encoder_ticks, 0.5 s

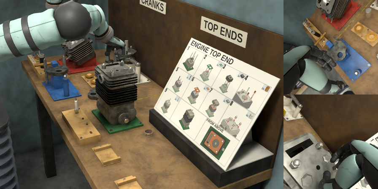R joints 108 52 -93 100 89 -70 91, 572 -78 1022, 0 0 -100, 99 16 0, 12, tips 14 22 90, 14 57 92, 6 37 62. L joints 120 74 -104 112 -106 104 -67, 455 230 1047, -1 -42 -91, 0 -91 42, 32, tips 13 -16 105, 20 -61 105, 5 -62 105. Torso joints 238. Base. Camera 96 -1165 1477, 42 79 -44, 89 -46 2
3281,2641,987,3184,3059,1257,3084,12,14,22,90,14,57,92,6,37,62,3409,2885,867,3320,836,3233,1285,32,13,-16,105,20,-61,105,5,-62,105,238,0,0,2048

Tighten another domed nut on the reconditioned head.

3217,2753,1044,3251,3105,1379,2746,13,14,22,90,15,57,91,6,37,61,3409,2884,867,3319,836,3233,1285,33,12,-16,105,20,-61,106,5,-62,105,238,0,0,2048
